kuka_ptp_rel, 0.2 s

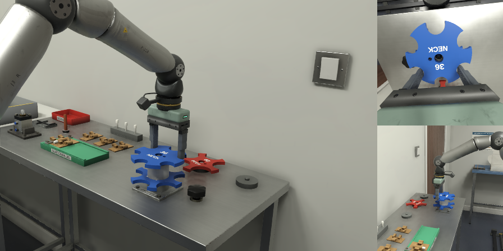R joints -2 34 -3 85 2 62 -1, 615 -2 105, 0 0 -100, 0 100 0, 86. Torso joints 472. Base. Camera -113 -629 465, 76 58 -29, 62 -79 4

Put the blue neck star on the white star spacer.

PTP_REL {A1 0.09, A2 0.63, A3 0.07, A4 0.14, A5 0.13, A6 -0.60, A7 -0.08}
GRIP(76.6)
